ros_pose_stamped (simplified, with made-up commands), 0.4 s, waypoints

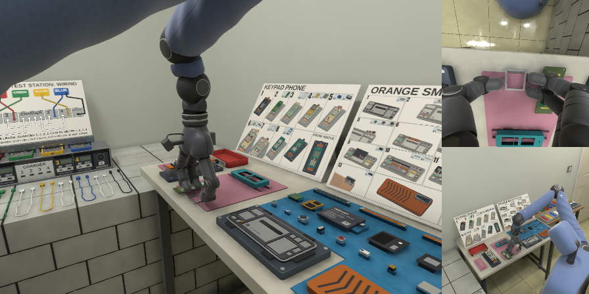R 584 -145 16, 0 2 -100, 17 99 2, 41, tips 0 -32 159, 15 31 160, -15 31 160. Base. Camera 210 -685 303, 62 74 -25, 76 -65 -3
pose: {position: {x: 0.5840, y: -0.1451, z: 0.0162}, orientation: {x: 0.085, y: 0.996, z: 0.010, w: 0.001}}
gripper: {position: 0.0410}
thumb: {thumb_x: 0.0000, thumb_y: -0.0325, thumb_z: 0.1588}
index: {index_x: 0.0152, index_y: 0.0310, index_z: 0.1601}
middle: {middle_x: -0.0152, middle_y: 0.0311, middle_z: 0.1600}
base: {forward: 0.0000, left: 0.0000, turn_left: 0.000}

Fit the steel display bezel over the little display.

pose: {position: {x: 0.5845, y: -0.1454, z: 0.0071}, orientation: {x: 0.085, y: 0.996, z: 0.010, w: 0.002}}
thumb: {thumb_x: 0.0000, thumb_y: -0.0327, thumb_z: 0.1589}
index: {index_x: 0.0152, index_y: 0.0311, index_z: 0.1601}
middle: {middle_x: -0.0152, middle_y: 0.0311, middle_z: 0.1602}
